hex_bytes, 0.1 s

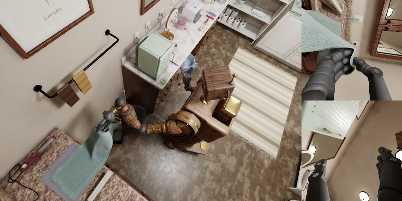R 450 1173 862, -41 -90 17, 29 -31 -91, 126, tips 0 -75 145, 23 74 147, 0 74 147, -23 74 147. L -246 1036 249, -55 18 -81, -10 -98 -15, 3, tips 0 9 144, 23 -8 146, 0 -11 147, -23 -8 146. Camera 2105, 9 90 42, 99 -10 0

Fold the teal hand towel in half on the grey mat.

800800800800800800000800800800800800800800800800800800800800800800800800800FFF800800800800800800800800800800800800
